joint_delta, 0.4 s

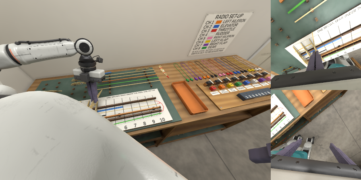R joints 131 60 -97 129 -56 98 -109, 297 -225 269, 0 0 -100, 0 -100 0, 128. L joints 73 93 -76 123 105 -99 55, 243 384 104, -32 -14 -94, 42 -91 -1, 3. Torso joints 396. Base. Head 34 49. Camera 135 44 503, 55 37 -75, 56 -83 0

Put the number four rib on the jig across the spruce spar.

L487504503560523583711497 B500500500
